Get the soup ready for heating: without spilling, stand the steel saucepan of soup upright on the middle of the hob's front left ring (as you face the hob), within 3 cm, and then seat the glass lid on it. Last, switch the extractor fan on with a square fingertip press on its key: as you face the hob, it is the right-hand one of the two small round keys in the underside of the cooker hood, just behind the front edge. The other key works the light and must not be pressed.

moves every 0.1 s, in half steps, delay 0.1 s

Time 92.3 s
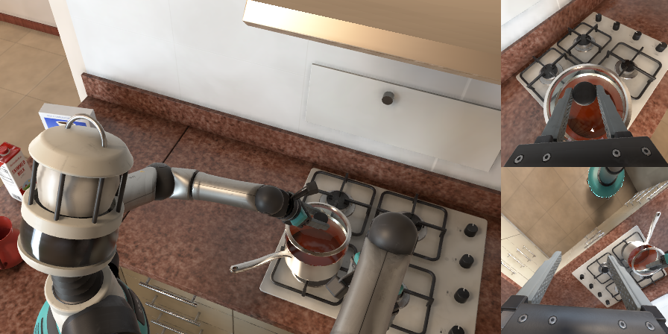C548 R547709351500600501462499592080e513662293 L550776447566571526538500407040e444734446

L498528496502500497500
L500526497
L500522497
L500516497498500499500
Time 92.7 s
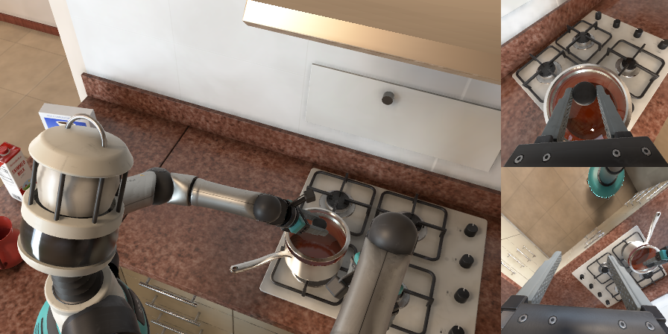C548 R547709351500600501462499592080e513662293 L550782446567569527538500407040e443737445

L498516499
L500514500
L498510499
L498506499
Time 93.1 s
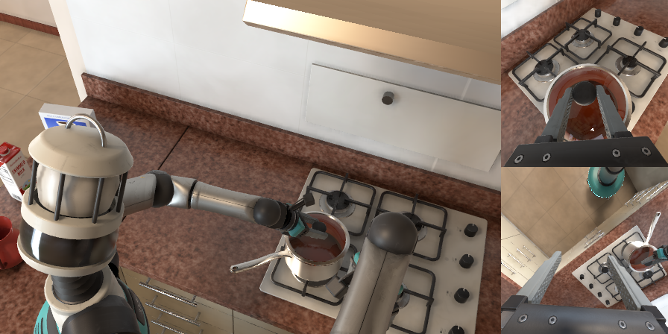C548 R547709351500600501462499592080e513662293 L550785446567569527538499407040e443738444

L497504500500500500518
hold
hold
hold
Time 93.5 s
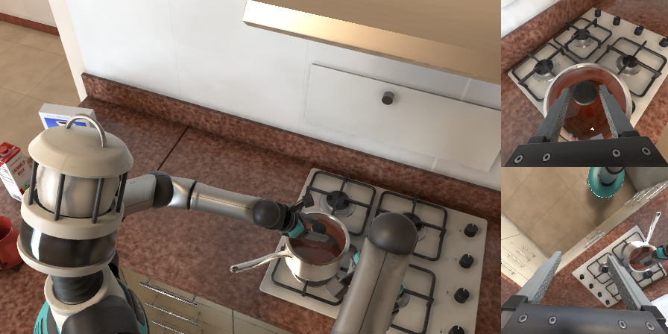C548 R547709351500600501462499592080e513662293 L550786446567569527538499407055e442739443

L500500500
hold
hold
L503486502504500495500
L505468504507500488506
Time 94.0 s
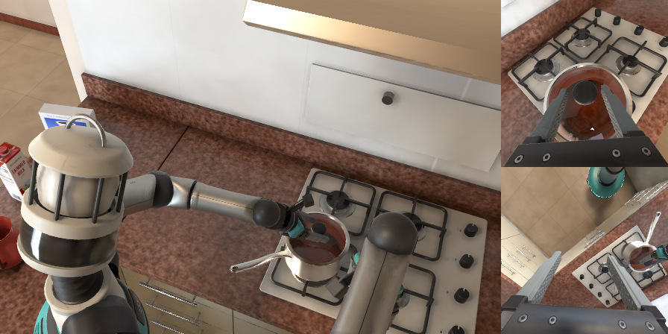C548 R547709351500600501462499592080e513662293 L550786446567569527538499407058e442739443

L508440506510500477500
L514414508514502465508
L515394504511504456500
L515388494507506450500
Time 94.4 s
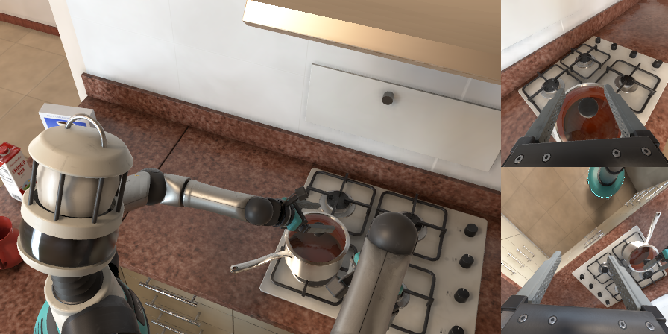C548 R547709351500600501462499592080e513662293 L552771448580551531537499407069e438738445

L513388482500508447500
L511392473493512447503
L509394469488514446500e472532481
L507394468488514446500e481544465
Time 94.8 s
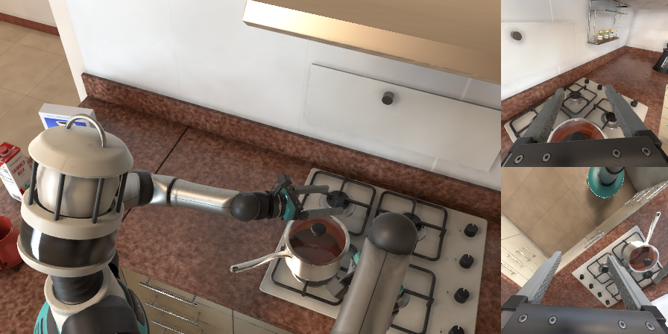C548 R547709351500600501462499592080e513662293 L554746444595517525527484405072e431741446

L507392465490514444500
L504392465490516444503
L503394467488516446500
L501394468488514446500
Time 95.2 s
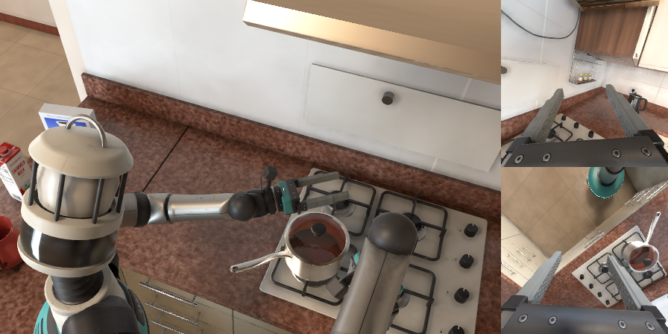C548 R547709351500600501462499592080e513662293 L554723437597480514507469405075e429750437

L499396469488514446500
L496396469488514446500
L495396471488514446500e579508386
L495396471488514446504e583486404
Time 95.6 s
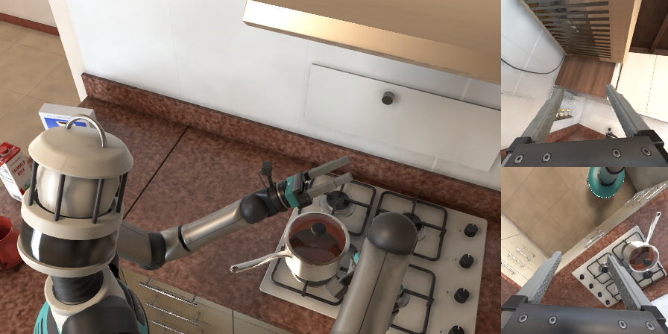C548 R547709351500600501462499592080e513662293 L553700431583444508483462409075e440760414

L493394472488514446500e584468418
L492402474489512452500e577458438
L495440484493508470500e543474480
Le509494514
